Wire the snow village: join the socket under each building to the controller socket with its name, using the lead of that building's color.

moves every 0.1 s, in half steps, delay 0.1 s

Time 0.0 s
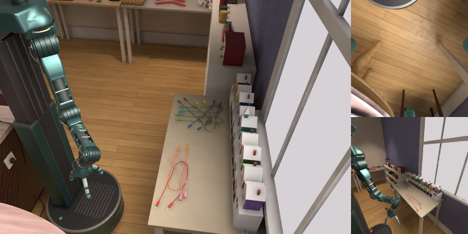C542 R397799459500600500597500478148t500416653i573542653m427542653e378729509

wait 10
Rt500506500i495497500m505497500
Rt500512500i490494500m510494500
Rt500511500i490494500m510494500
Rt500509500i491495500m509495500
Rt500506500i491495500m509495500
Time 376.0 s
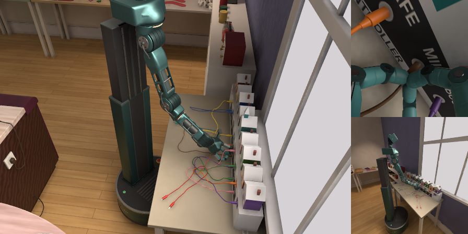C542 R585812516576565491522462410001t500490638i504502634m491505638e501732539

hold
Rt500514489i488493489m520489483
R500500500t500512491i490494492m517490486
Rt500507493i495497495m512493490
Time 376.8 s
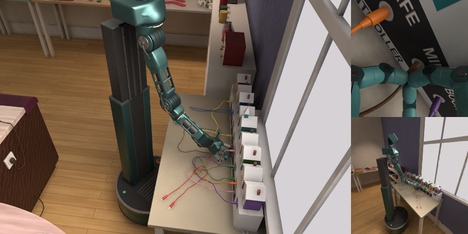C542 R585811516576564491522462410010t500485636i510506635m489507636e500732539

R494488501t500497500i504502501m496502501
R488478501t500500499
R481470505500498498500t500501500
R469470516492482492500m501500500
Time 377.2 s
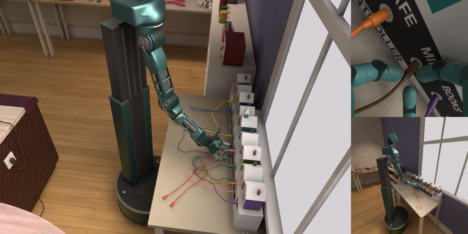C542 R583808516576564491522462410022t500481636i516509637m483510637e496734542

R462472528482462486500
R454468540474448480500
R451460545469440475500
R454452546468436471500
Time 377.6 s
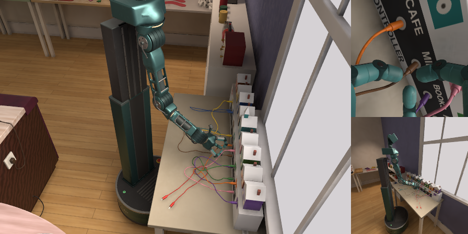C542 R577802521582557502537450422021t500481637i516509637m483510637e489736546

R457446543466436471500
R458454547467434475500
R457466552468432479500
R455478559471430484500
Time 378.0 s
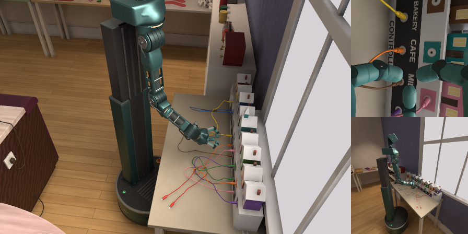C542 R567792531585544529553427457021t500481637i516509637m484509637e482737552

R454488565472428488500
R456494573475426492500
R457496576480424493500
R457496576484424496500
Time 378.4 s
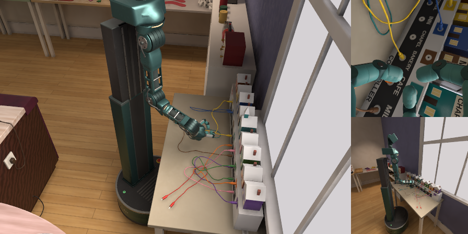C542 R557789545566546559556417501021t500481637i516509637m484509637e480737554

R457498576487424499500
R457498575488424501500
R455502575489422505500
R453508577490424511500
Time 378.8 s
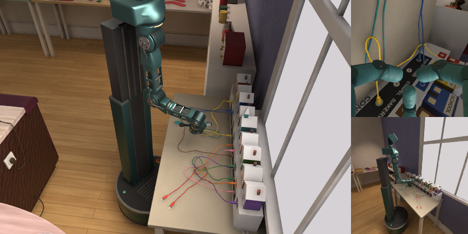C542 R547789562528553580544419538021t500481637i516509637m484509637e481737554

R452516580488426517500
R448528581481430521500
R447538579473432523500
R452548572462438522500
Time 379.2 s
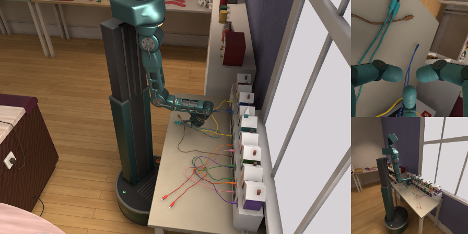C542 R536792578480561577525427564021t500481637i516509637m484509637e487737555

R458554564454446515500
R467554551452458506500
R472550538454466499500
R480540526464474495500
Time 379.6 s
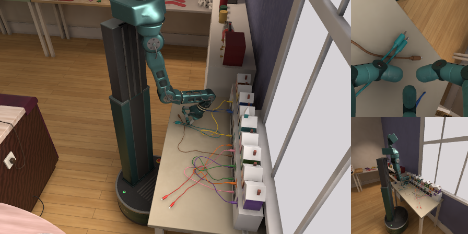C542 R526803590448575541502453588021t500481637i516509637m484509637e496735562

R485530516473480492500
R494516508486490493500
R499506502495496497500
hold
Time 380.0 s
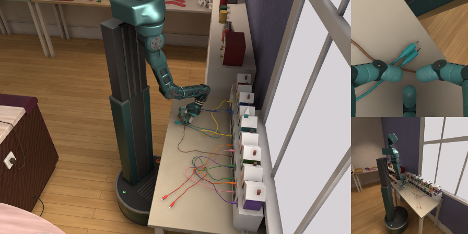C542 R523810593447583517487472595021t500481637i516509637m484509637e498734568

hold
R487510497500498500500
R474520494
R467532492500496500500
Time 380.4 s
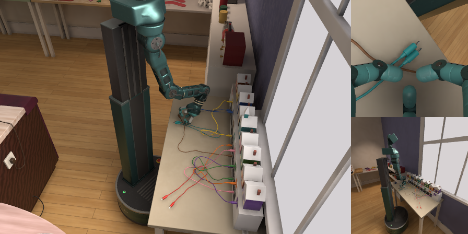C542 R521811593446583516486472595021t500481637i516509637m484509637e497734568

R469538493500496500500
R476538496
R487534497
R494526499
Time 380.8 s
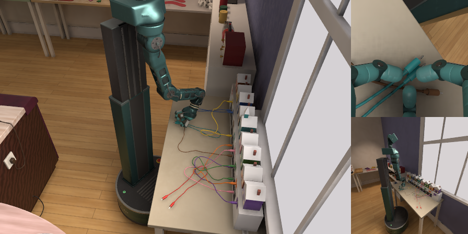C542 R516818591446583515484472595021t500481637i516509637m484509637e495734567

R494518501
R490508502
R484506502
R484504502
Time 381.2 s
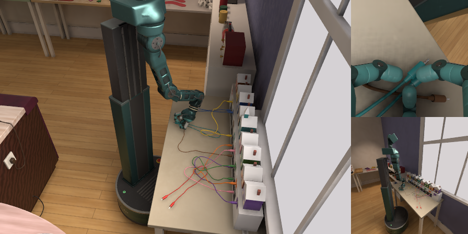C542 R515821592446583515484472595019t500481637i516509637m485508635e496734568

R488502501m497502503
R492502502
Rm496502504
hold
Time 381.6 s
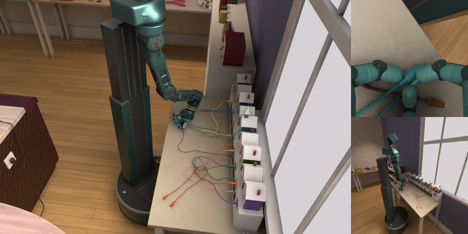C542 R513822592447583515484472595019t500481637i516509637m486508634e495735568

Rm495503505
hold
hold
Rm494503505
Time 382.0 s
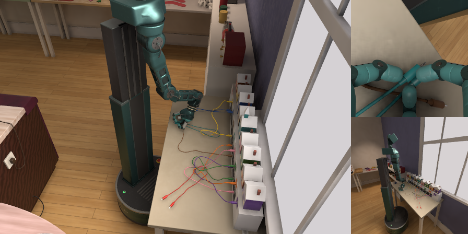C542 R513822592447583515484472595019t500481637i516509637m485508635e495735568

hold
Rm494504506
hold
Rm493504506
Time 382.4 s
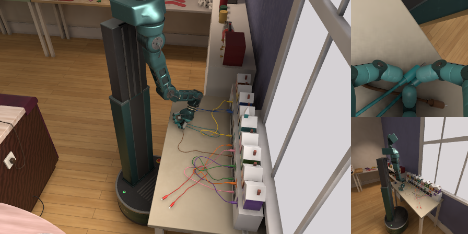C542 R513822592447583515484472595020t500481637i516509637m485509636e495735568

Rm493504505
hold
R498504500500502502500t500504500i496498500m501500503
R498506500500510502500t500505500m503498501
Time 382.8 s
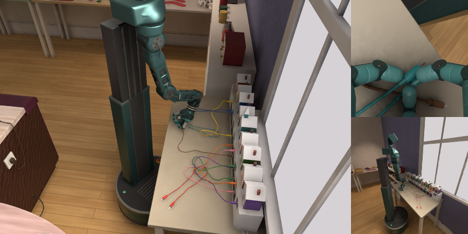C542 R513822592447583516484472595020t500482637i516509637m485509636e495735568

R497508503500516500500t500505500i496497500m504498501
R496508501498512500500t500505500i495497500m504498501
R498506499t500502500i495497500m503498502
Rt500501499i499500499m499501501
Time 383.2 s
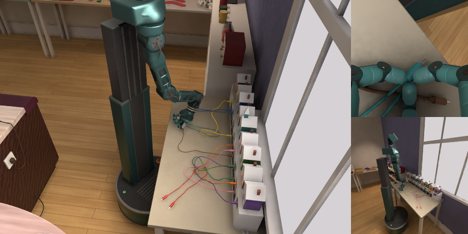C542 R513822593448583520492472596009t500486638i511507637m490506635e495734567

Rt500504496i496498497m503498498
Rt500505497i495497497m504498498
R498500499t500505497
R497494497
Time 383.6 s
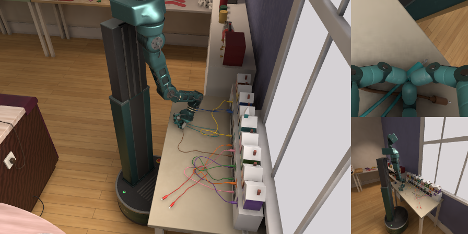C542 R513822593448583520492472596005t500487637i508505634m491505635e495735567

R495486497t500506497i497498499m505497498
R498474499t500506496i497498498m506497496
R500468500t500506496
R500478500t500505497
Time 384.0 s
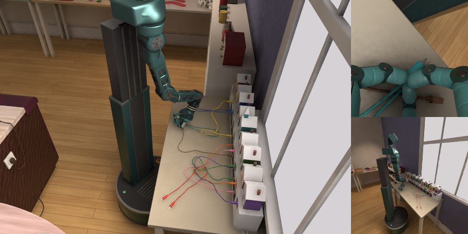C542 R512820592448583519492472596002t500489637i505503633m491505637e493735566

Rm507496495
hold
hold
R512480489505522503500t500506496i497498498m508495494
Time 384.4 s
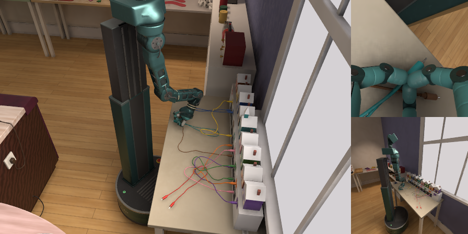C542 R512817592448583519492472596002t500489637i505503633m491505637e492735565

R525458475509546504500t500507495i495497497m509495493
R537450464516562496500m510494493
R540454461521566486500t500509495i494496496m511494492
R540454461519570479500t500510493i493496494m512493490
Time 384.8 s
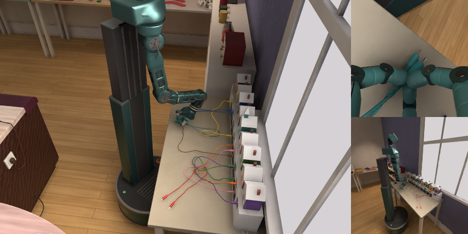C542 R517810589455581537517467593002t500489637i505503633m491505637e488736560

R538452460515572476500t500511492i491495493m514492489
R535450458508574475500
R533448457504576476500
R534444453503576479500
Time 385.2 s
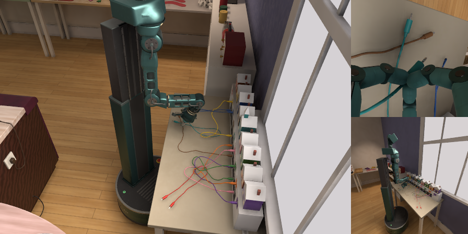C542 R526800581494580560552451570001t500490637i505503634m491505637e473737556

R537442448502576481500
R548440443502576483500
R557440439502576485500
R558444434505578488500t500508495i495497497m511494492
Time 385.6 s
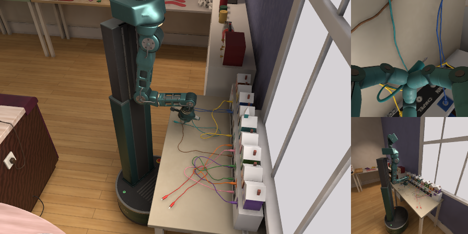C542 R535788570537577552574442534001t500490637i505503634m491505637e462736559

R554454433509578494500i495497496
R543476434513578503500
R536496438516576508500
R546516437521576509500
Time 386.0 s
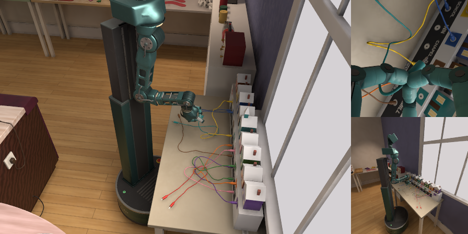C542 R547779556563573528577438488001t500490637i505503634m491505638e463736562

R565528437522574507500
R582538441526572504500t500509494i493496495m511493491
R591544451529570501500t500510493i492496494m513493490
R590540465529562499500t500511492i491495493m514492488
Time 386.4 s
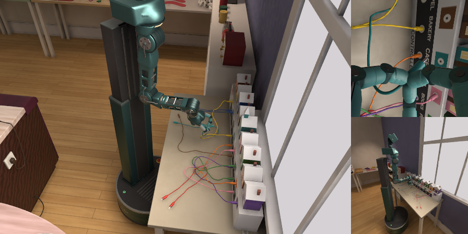C542 R559784543568573505561448441001t500490637i505503634m491505638e472737559

R584534479527552500500
R567524490523540501500
R552518493519530502500
R528508497511516501500
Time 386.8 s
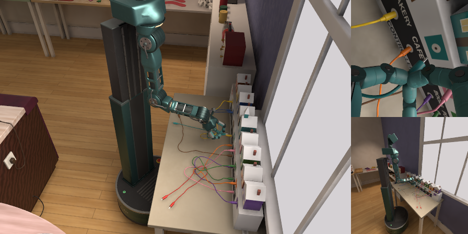C542 R576791537567574493533462414001t500490637i505503634m491505638e484737553

R510502500t500510493i492495494m513493490
R500500502t500509494i494496495m511494491
hold
R502500501500500500500
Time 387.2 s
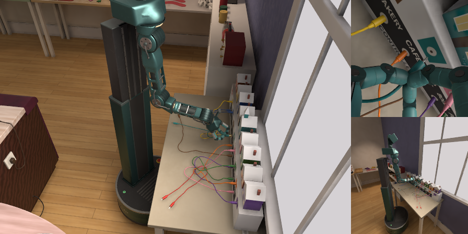C542 R580792537566575492527467410001t500490637i505503634m491505638e487736552

R510500500501502504500
R518498500502504508500
R520500499502504508500
R514502499
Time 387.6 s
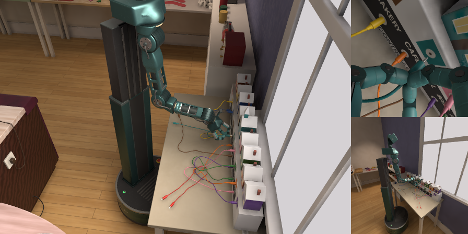C542 R582792537564576492526468409001t500490637i505503634m491505638e489736551

R509504496
R505502497
R505500497
R508500498
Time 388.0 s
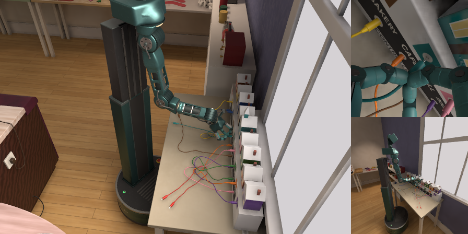C542 R584793536562578491526469409001t500490637i505503634m491505638e492736550

R508498500
R510498500
Rt500510493i493496494m512493490
Rt500511492i491495493m514492489
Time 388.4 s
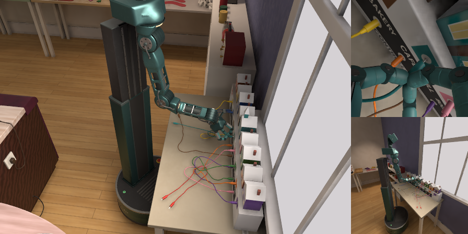C542 R585793536562578491526469409001t500490637i505503634m491505638e493735550

Ri490494492m515492487
hold
hold
hold
hold
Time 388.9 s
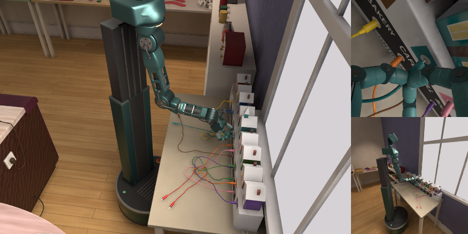C542 R585793536562578491526469409001t500490637i505503634m491505638e493735550

hold
hold
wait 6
R510498498497498488500t500513490i488493490m517490485
R514498499497498478500t500515488i486492487m519489482
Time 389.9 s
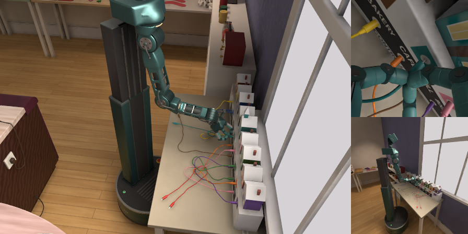C542 R585793536562578491526469409001t500490637i505503634m491505638e493735550

R514498499496498474500m520489482
R517496496496498474500t500516488
R525494494498498482500i486492487
R533490494m520488481
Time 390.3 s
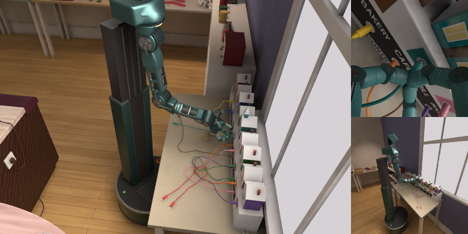C542 R586793536573568491523463410001t500490637i504502634m491505638e489736551

R541488492i486492487
R541488492499500496500
R539488492
R537490493
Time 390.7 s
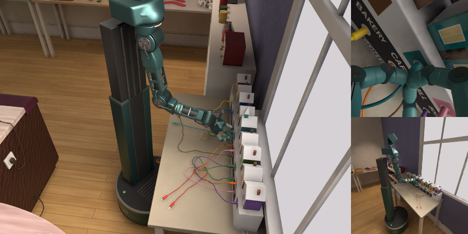C542 R588792536574567492523463410001t500490637i504502634m490506638e491736550

R520496497
R502500500
R500502500
R500502500
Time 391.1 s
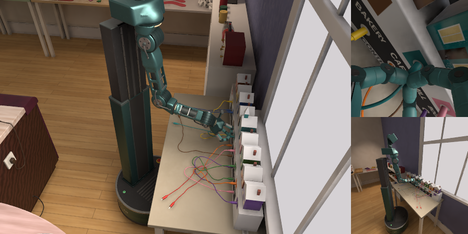C542 R588792536576565491522462410001t500490638i504502634m490505638e489736551

hold
hold
Rt500514489i488493489m518490483
R500500500t500505494i497498496m509495491
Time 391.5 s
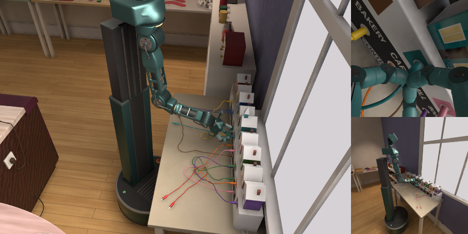C542 R588793536576565491522462410001t500490638i504502634m491505638e489736551

R498500500t500495498i508505501m497501497
R496498501t500492499i512507503m493504499
R494494501t500491500m492505499
R492488502i507504502m494504501
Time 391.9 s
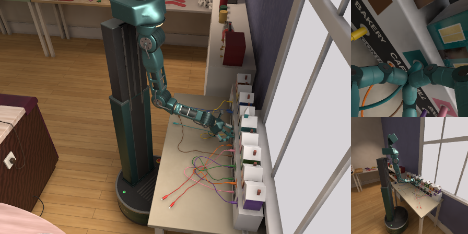C542 R588792536576565491522462410013t500484636i512507635m487507636e488736551

R488478501t500498500m498501500
R480468503498496499500
R470466505486484493500t500501500
R461468508473470490500
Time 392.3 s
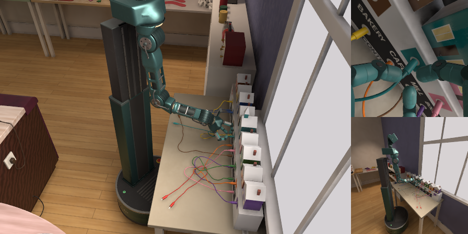C542 R584787536577564492523461411022t500481636i516509636m483510636e483737553

R450470512464456486500
R442470516457448486500
R435478522456442490500
R437488528457440494500
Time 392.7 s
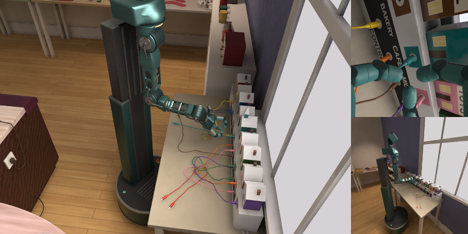C542 R574781539583555501543437436021t500481636i516509636m484509636e474737558

R439498536460436497500
R442502541465434500500
R446506548469432501500
R447508554474430502500
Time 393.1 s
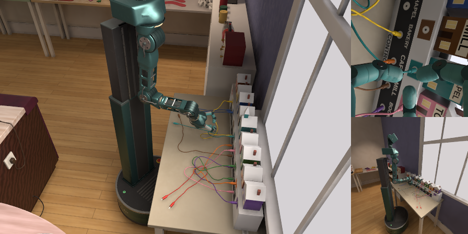C542 R563780546580557521560425473021t500481636i516509636m484509636e469736561

R448510556476428504500
R450510556479428505500
R452512555483428506500
R454514555485426508500
